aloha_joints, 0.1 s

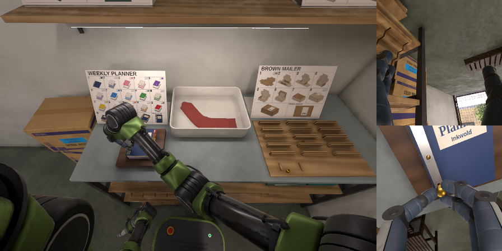R joints -55 40 80 15 -85 158, 423 323 913, -1 -4 -100, -16 -99 4, 3, tips 0 -11 145, 12 11 146, -12 8 146. L joints 2 -22 69 -42 -88 -1, 159 366 460, 9 49 -87, -89 44 16, 126, tips 0 75 145, 12 -74 147, -12 -74 147. Torso joints 524. Base. Head 6 53. Camera 106 10 1522, 60 6 -80, 10 -100 0
[0.027, -0.378, 1.199, -0.735, -1.541, -0.021, 1.00, 0.000, 0.075, 0.145, 0.012, -0.074, 0.147, -0.012, -0.074, 0.147, -0.965, 0.693, 1.398, 0.269, -1.483, 2.759, 0.03, 0.000, -0.011, 0.145, 0.012, 0.011, 0.146, -0.012, 0.008, 0.146, 0.524, 0.000, 0.000, 0.000, 0.099, 0.919]

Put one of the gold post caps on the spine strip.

[0.027, -0.378, 1.199, -0.735, -1.541, -0.021, 1.00, 0.000, 0.075, 0.145, 0.012, -0.074, 0.147, -0.012, -0.074, 0.147, -0.966, 0.692, 1.397, 0.269, -1.480, 2.759, 0.00, 0.000, -0.004, 0.142, 0.012, 0.003, 0.142, -0.012, 0.003, 0.144, 0.524, 0.000, 0.000, 0.000, 0.097, 0.919]
